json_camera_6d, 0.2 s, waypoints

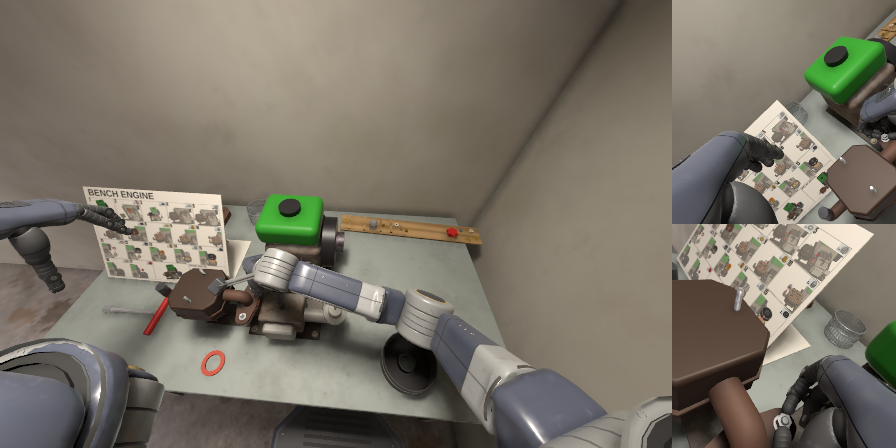R -226 172 612, -23 75 62, -49 -64 59, 4, tips 17 33 106, 19 60 107, 7 43 67, -9 40 59, -21 40 53. L -410 51 378, 0 68 73, -25 71 -66, 96, tips 15 12 123, 21 -106 124, 4 -106 125, -13 -107 122, -28 -104 102. Base. Head 5 47. Camera 674, 0 -68 -73
{"right": {"position": [-0.226, 0.172, 0.612], "rotation": [-0.842, 0.170, -0.511, -0.489, -0.640, 0.593], "gripper": 0.004, "thumb": [0.017, 0.033, 0.106], "index": [0.019, 0.060, 0.107], "middle": [0.007, 0.043, 0.067], "ring": [-0.009, 0.040, 0.059], "little": [-0.021, 0.040, 0.053]}, "left": {"position": [-0.410, 0.051, 0.378], "rotation": [0.968, 0.184, -0.171, -0.251, 0.707, -0.661], "gripper": 0.096, "thumb": [0.015, 0.012, 0.123], "index": [0.021, -0.106, 0.124], "middle": [0.004, -0.106, 0.125], "ring": [-0.013, -0.107, 0.122], "little": [-0.028, -0.104, 0.102]}, "base": [0.000, 0.000, 0.000], "head": [0.081, 0.821]}

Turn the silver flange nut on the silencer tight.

{"right": {"position": [-0.226, 0.171, 0.614], "rotation": [-0.606, 0.380, -0.698, -0.780, -0.455, 0.430], "gripper": 0.006, "thumb": [0.017, 0.032, 0.106], "index": [0.018, 0.061, 0.107], "middle": [0.007, 0.043, 0.067], "ring": [-0.009, 0.040, 0.059], "little": [-0.021, 0.040, 0.053]}, "left": {"position": [-0.410, 0.051, 0.378], "rotation": [0.968, 0.184, -0.171, -0.251, 0.707, -0.661], "gripper": 0.096, "thumb": [0.015, 0.012, 0.123], "index": [0.021, -0.106, 0.124], "middle": [0.004, -0.106, 0.125], "ring": [-0.013, -0.107, 0.122], "little": [-0.028, -0.104, 0.102]}, "base": [0.000, 0.000, 0.000], "head": [0.080, 0.821]}
